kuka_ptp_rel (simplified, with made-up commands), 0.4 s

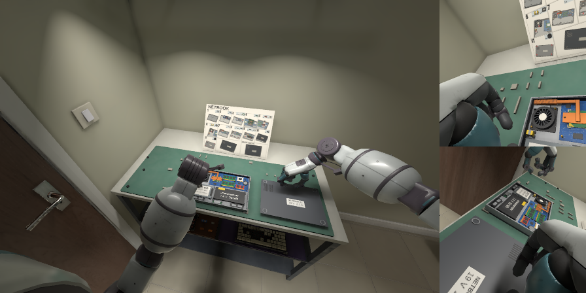R joints 69 45 -72 79 107 -71 -70, 659 -213 62, -12 -1 -99, -8 100 0, 11, tips 24 36 133, 26 80 135, 9 54 92. L joints 16 12 -12 126 -16 -100 45, 566 231 109, 6 0 -100, -80 -60 -5, 12, tips 25 -35 133, 26 -81 135, 8 -55 93. Torso joints 553. Base. Head 13 41. Camera 131 19 722, 74 17 -65, 22 -98 0

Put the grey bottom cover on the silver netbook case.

R: PTP_REL {A1 -3.21, A2 8.24, A3 2.15, A4 1.76, A5 -2.16, A6 14.94, A7 16.06}
R: GRIP(12.1)
L: PTP_REL {A1 0.72, A2 -4.99, A3 -11.48, A4 -2.11, A5 -9.32, A6 -4.22, A7 9.55}
L: GRIP(11.9)
